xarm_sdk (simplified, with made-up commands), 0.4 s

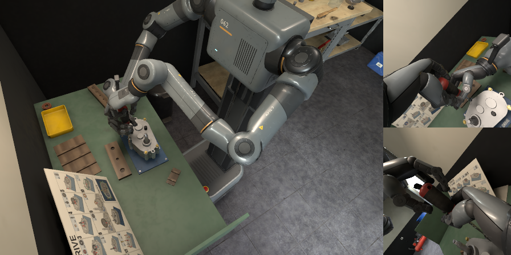R 505 -89 1084, -31 95 -1, 95 31 0, 4, tips 17 37 124, 24 57 125, 6 57 125, -14 57 121. L 514 -116 1138, 0 0 -100, -92 40 0, 41, tips 17 -18 123, 26 -75 124, 6 -76 124, -13 -40 67. Base. Camera 698 392 1807, -42 -39 -82, -77 62 10
right.set_servo_cartesian([504.5, -89.3, 1083.8, 163.6, -89.6, 124.4])
right.set_gripper_position(36)
right.move_thumb(16.7, 36.5, 124.0)
right.move_index(24.4, 57.2, 124.5)
right.move_middle(5.6, 57.1, 124.8)
right.move_ring(-13.5, 57.4, 120.9)
left.set_servo_cartesian([514.1, -115.5, 1138.3, 179.9, -0.3, -113.7])
left.set_gripper_position(360)
left.move_thumb(16.8, -18.3, 123.3)
left.move_index(26.1, -75.3, 124.3)
left.move_middle(5.6, -75.5, 124.2)
left.move_ring(-13.1, -40.4, 66.9)
base.move(0.0, 0.0, 0.0)

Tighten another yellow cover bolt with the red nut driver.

right.set_servo_cartesian([504.5, -89.0, 1084.0, 166.3, -89.6, 121.7])
right.set_gripper_position(30)
right.move_thumb(16.7, 36.9, 123.8)
right.move_index(24.3, 57.1, 124.3)
right.move_middle(5.6, 57.4, 124.7)
right.move_ring(-13.9, 57.7, 120.9)
left.set_servo_cartesian([514.4, -113.6, 1138.4, 179.9, -0.2, -137.2])
left.set_gripper_position(363)
left.move_thumb(16.9, -18.1, 123.3)
left.move_index(26.3, -74.7, 124.3)
left.move_middle(5.6, -75.8, 124.3)
left.move_ring(-13.1, -40.8, 66.5)
